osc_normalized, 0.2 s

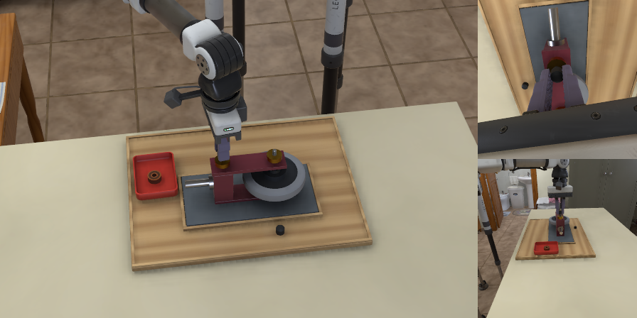R 755 17 154, 1 0 -100, -89 -46 0, 16. Base. Camera 1763 281 1227, -67 -15 -73, -21 98 -1

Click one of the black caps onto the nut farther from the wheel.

[0.001, 0.006, -0.054, 0.000, 0.000, 0.000, 1.00, 0.000, 0.000, 0.000]
